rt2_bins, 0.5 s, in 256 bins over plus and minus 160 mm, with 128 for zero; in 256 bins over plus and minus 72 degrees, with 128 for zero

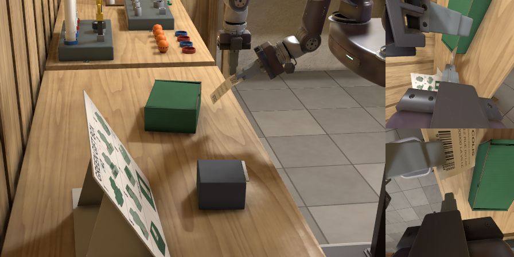R 440 -132 964, 0 0 -100, 100 1 0, 0. L 434 -40 976, 86 0 -50, -50 1 -86, 0. Base. Camera 791 1595 1568, -12 -90 -42, -99 12 2

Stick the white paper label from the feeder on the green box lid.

0 125 129 129 128 128 128 255 125 129 129 128 128 128 255 154 122 124
